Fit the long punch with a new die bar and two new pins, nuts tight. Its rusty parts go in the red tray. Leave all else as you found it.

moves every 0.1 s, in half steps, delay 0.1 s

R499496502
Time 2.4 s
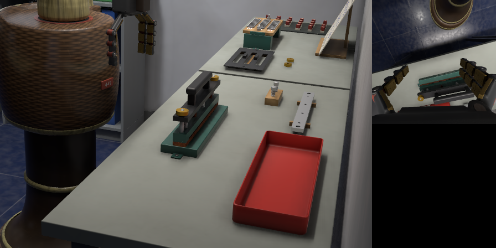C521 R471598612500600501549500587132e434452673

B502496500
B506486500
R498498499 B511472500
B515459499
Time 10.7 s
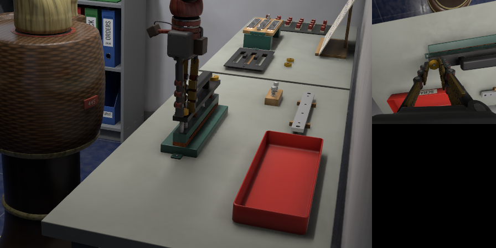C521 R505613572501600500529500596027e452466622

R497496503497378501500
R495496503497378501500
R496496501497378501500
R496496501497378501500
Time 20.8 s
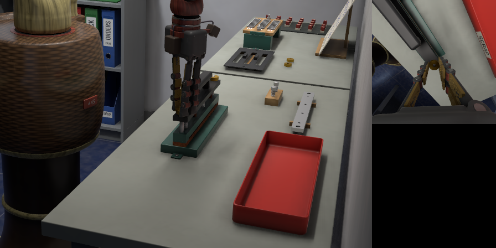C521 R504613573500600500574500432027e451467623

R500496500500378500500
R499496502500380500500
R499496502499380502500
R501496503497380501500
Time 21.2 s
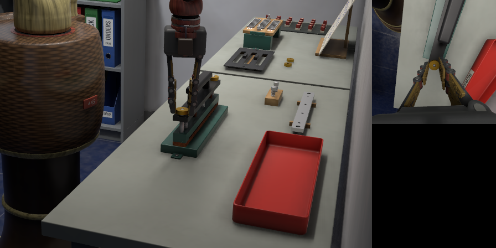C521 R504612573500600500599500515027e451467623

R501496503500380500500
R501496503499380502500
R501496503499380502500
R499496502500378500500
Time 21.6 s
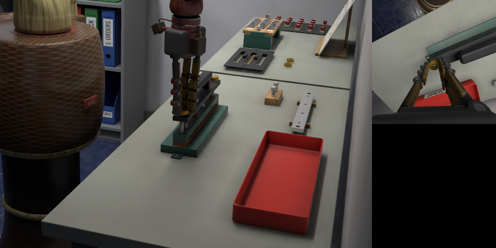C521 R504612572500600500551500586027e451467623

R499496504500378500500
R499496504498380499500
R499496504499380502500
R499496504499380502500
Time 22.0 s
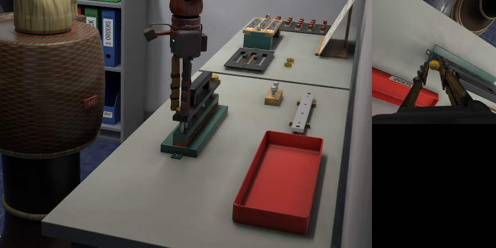C521 R504612572500600500466500594027e451467623

R499496504499380502500
R499496504500380500500
R497496503500380500500
R497496503500380500510
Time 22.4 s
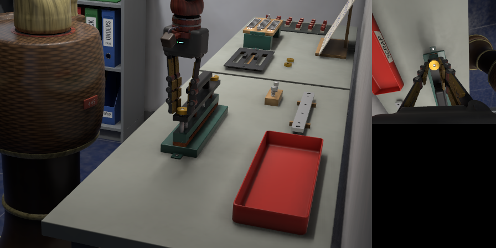C521 R504612572500600500406500533027e451467623

R497496503499380502500
R497496501499388502500
R497496501500428500500
R497496501500480500500
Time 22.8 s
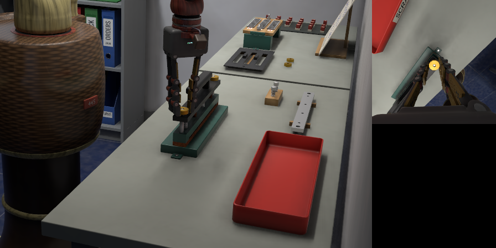C521 R504612573500600500412500453027e451467623

R497496501500544500500
R499498502500594500500
R499498502500616500500
R499498502500620500500
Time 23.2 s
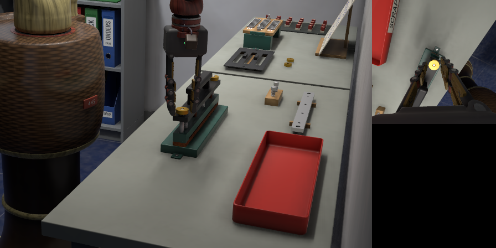C521 R504612573500600500400500492037e451467623

R498496499501620498500
R497496501499620497500
R497496501500622500500
R499496502500620500500
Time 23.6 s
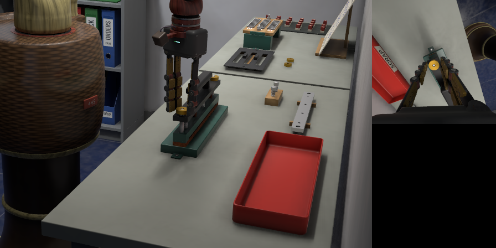C521 R504612573500600500431500572037e451467623

R500496500501620498500
R497498501501620498500
R497498501500620500500
R499496502500620500500
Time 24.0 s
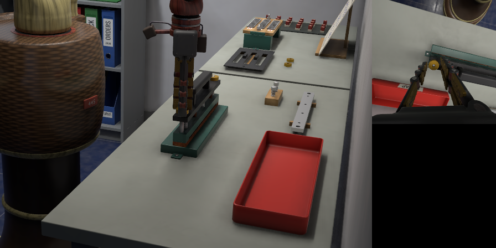C521 R504612573500600500512500599037e451467623

R499496502501620498500
R497496501501620498500
R497496501501620498500
R498496499500620500500
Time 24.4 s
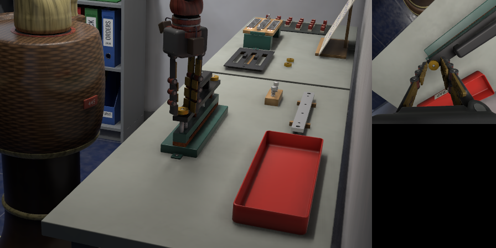C521 R504612573500600500584500554037e451467623

R497498501500620500500
R499498502501620498500
R499496502501620498500
R497496501501622498500
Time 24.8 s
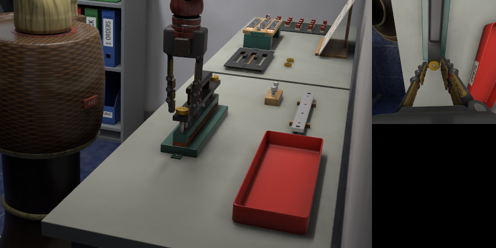C521 R504612573500600500595500469037e451467623

R497496501500622500500
R497496501500620500500
R500496500501620498500
R499498502499620497484
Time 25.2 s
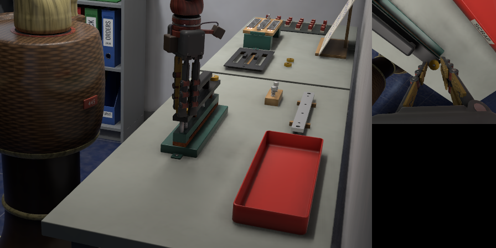C521 R504612573499600500535500406037e451467623

R499496502500620500500
R499496502500612500500
R498496499500570500500
R497498501500526500500
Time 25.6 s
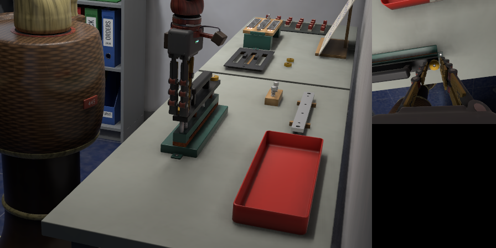C521 R504612573499600500455500411031e451467623

Re512492489
hold
R497496501500500500492
hold
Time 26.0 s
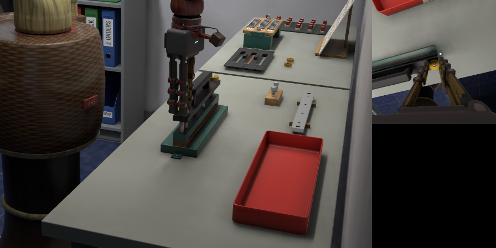C521 R504612573499600500451500413027e452466622

hold
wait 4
R497496501498450499500
R497496501498400499500
R497496501500380500500
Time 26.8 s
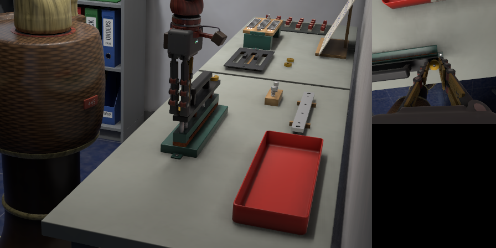C521 R504612573500600500473500404027e451466623

R497496501499380502500
R497496501499378502500
R497496501499378502500
R497496501500378500500
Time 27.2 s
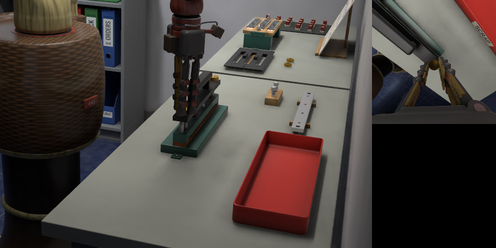C521 R504612573500600500558500419027e451466623

R497496501500378500500
R497496501499380502500
R499496502499380502500
R499496502499378502500
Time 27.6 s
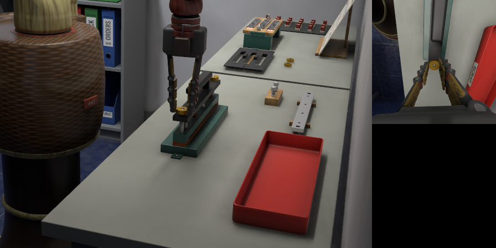C521 R504612573500600500600500494027e451466623

R499496502499378502500
R499496502499378502500
R499496502499378502500
R499496504499378502500
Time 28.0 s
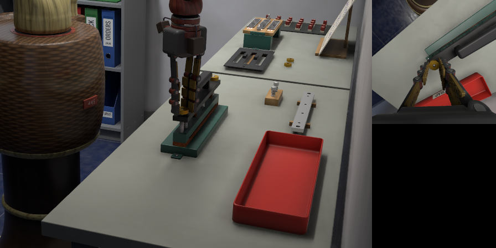C521 R504612572500600500567500574027e451466623

R499496504497380501500
R499496504497380501500
R499496504499378502500
R499496504499378502500
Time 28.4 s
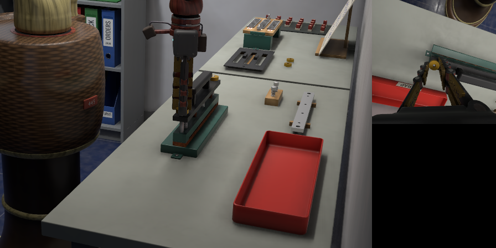C521 R504612572500600500485500599027e451466623

R499496504500378500500
R497496503500378500500
R497496503499378502510
R497496503497378501500
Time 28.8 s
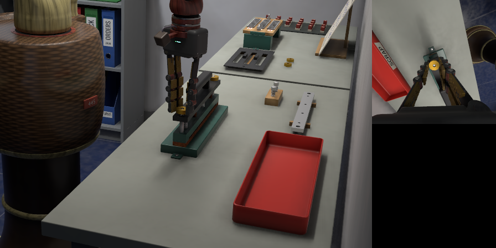C521 R504612572500600500413500550027e451466623

R497496503499388502500
R497496503500428500500
R497496503500480500500
R497496501500546500500
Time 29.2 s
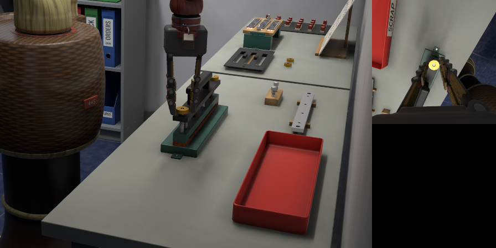C521 R504612573500600500401500487036e451466623

R499496502500596500500
R499498502501618498500
R497496501501620498500
R497496501500620500500
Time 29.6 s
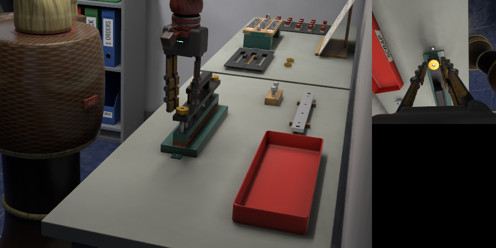C521 R504612573500600500415500552037e451466623

R498496499500622500500
R500498500501622498500
R497498501501622498500
R497496501500620500500
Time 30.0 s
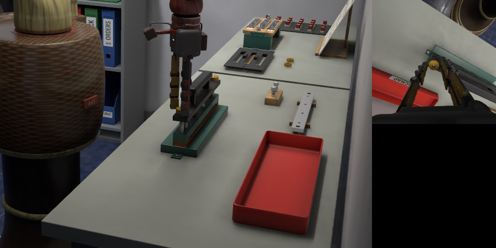C521 R504612573500600500487500599037e451466623

R497496501500620500500
R499496502501622498500
R499496502501622498500
R497496501501620498500
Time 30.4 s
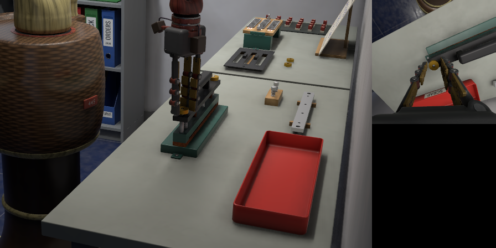C521 R504612573500600500569500572037e451466623

R497498501500620500500
R497498501500622500500
R500496500501622498500
R499496502501622498500
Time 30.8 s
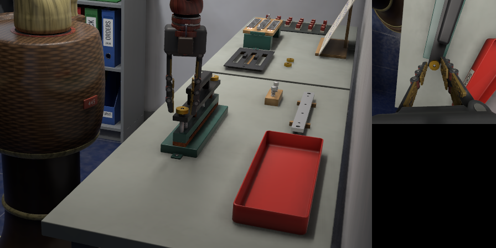C521 R504612573499600500600501491037e451466623

R497496501501620498500
R497496501500620500500
R499496502500622500500
R499498502501622498500
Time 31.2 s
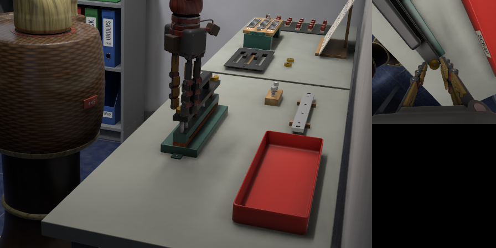C521 R504612573499600500556500417037e451466623

R497498501499620497484
R497496501500620500500
R499496502500614500500
R499498502500572500500
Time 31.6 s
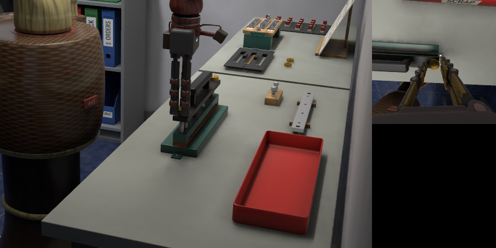C521 R504612573499600500471500404037e451466623

R497498501500518500500
R497496501500454500500
R497496501500406500500
R499496502500384500500
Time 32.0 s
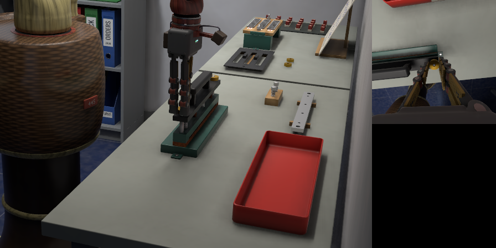C521 R504612573499600500473500404027e451466623

R499496502500380500500
R499496502500378500492
R499496502500378500500
R499496502500378500500
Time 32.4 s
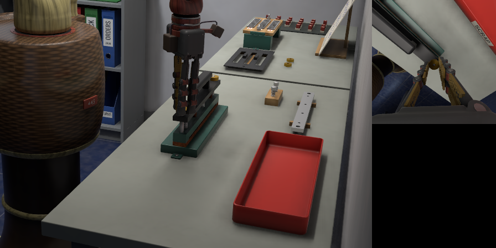C521 R504612573500600500558500418027e451466623

R499496502500378500500
R499496504499380502500
R499496504499380502500
R499496504500378500500
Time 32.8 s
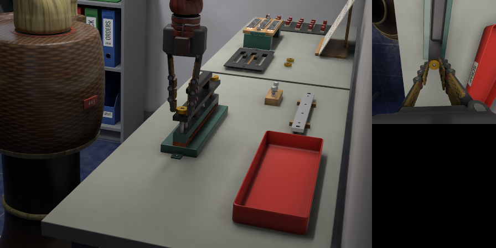C521 R504612572500600500600500493027e451466623

R499496504500378500500
R498496506499378502500
R498496506499378502500
R496496505499380502500
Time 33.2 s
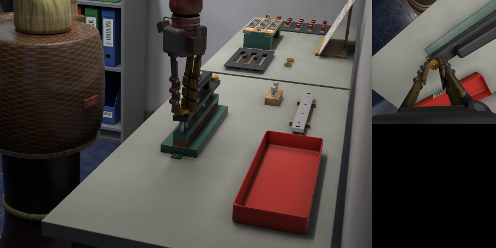C521 R504612572500600500567500574027e451466623

R496496505499380502500
R496496505499378502500
R496496505499378504500
R496496505497378503500
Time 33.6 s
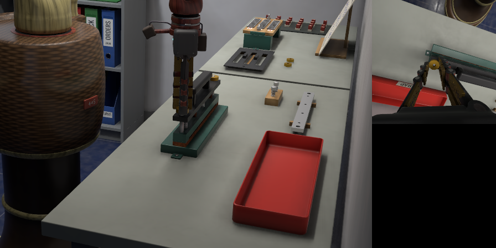C521 R504612572501600500485500599027e451466623

R497496503497378501500
R495496503499380502500
R495496503499380502500
R497494503499378502500
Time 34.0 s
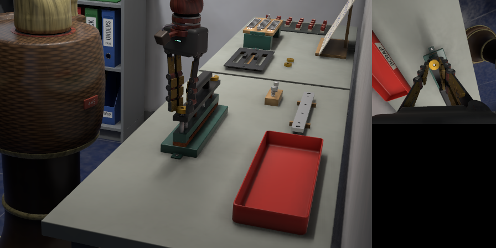C521 R504612573500600500414500550027e451466623

R497494501500378500500
R497492501500380500500
R497492501500388500500
R497494501499428502500
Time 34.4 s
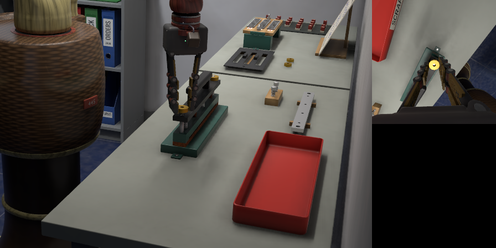C521 R504611573500600500406500465027e451466623

hold
R497498501500496500500
hold
hold
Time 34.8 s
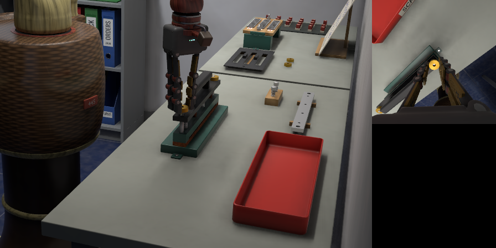C521 R504611573500600500416500446027e451466623

R498488499
R499480497500502500500
R493468481500512500500
R485464460498524499500
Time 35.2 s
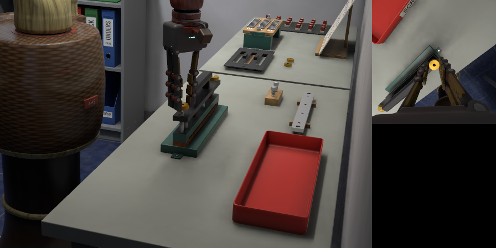C521 R504609572500600500415500447027e450465624

R479488435500538500500
R473522418500548500500
R475554419500548500500
R480570435498540499500
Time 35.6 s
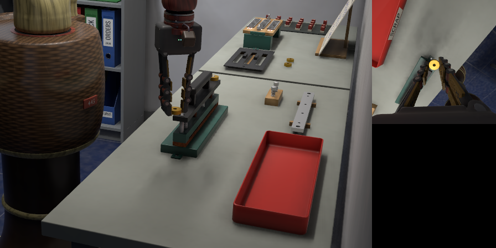C521 R500609558500600501404500474027e448467617

R487586467498522499500
R494592492
R499582504
R501564504
